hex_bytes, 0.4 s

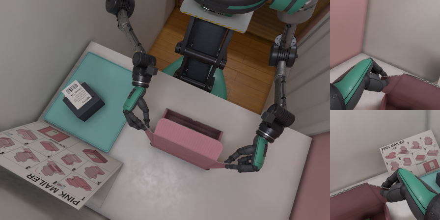R -77 706 152, 40 55 -73, -83 -11 -54, 0, tips 15 39 124, 21 51 126, 5 53 125, -13 53 122, -28 49 110. L 206 707 24, -81 55 -21, -17 12 98, 0, tips 15 -42 124, 17 -53 126, 7 -43 65, -10 -41 58, -21 -40 53. Base. Camera 1696, -1 96 29, 100 1 0

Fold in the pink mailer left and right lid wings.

7D86AD8065297BA9F8FF58008008008008008008008008008008008008008008007DB94E808A9D7AB617FFF8008008008008008008007F97DE7FB7F47F27FD7F97F2800800800
